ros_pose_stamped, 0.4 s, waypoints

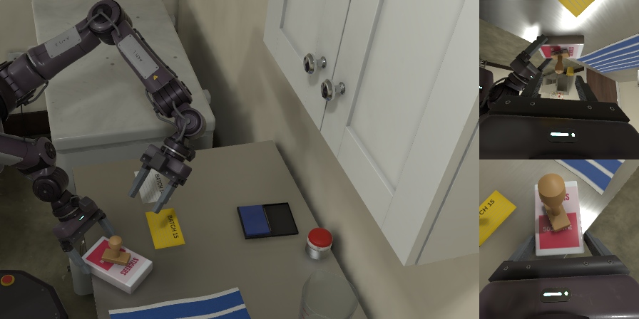R 481 35 24, 62 -1 -79, -2 -100 0, 100. L 543 135 156, -13 -73 -67, 98 -18 1, 66. Camera 1123 -715 1217, -29 69 -67, 88 46 9
right_pose: {position: {x: 0.4805, y: 0.0354, z: 0.0236}, orientation: {x: 0.945, y: -0.008, z: 0.326, w: 0.005}}
right_gripper: {position: 0.1002}
left_pose: {position: {x: 0.5430, y: 0.1352, z: 0.1561}, orientation: {x: 0.703, y: 0.584, z: -0.310, w: 0.264}}
left_gripper: {position: 0.0664}

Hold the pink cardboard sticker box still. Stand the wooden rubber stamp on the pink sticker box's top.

right_pose: {position: {x: 0.4578, y: 0.0356, z: 0.0526}, orientation: {x: 0.945, y: -0.008, z: 0.326, w: 0.004}}
right_gripper: {position: 0.1100}
left_pose: {position: {x: 0.5439, y: 0.1408, z: 0.1560}, orientation: {x: 0.703, y: 0.584, z: -0.310, w: 0.263}}
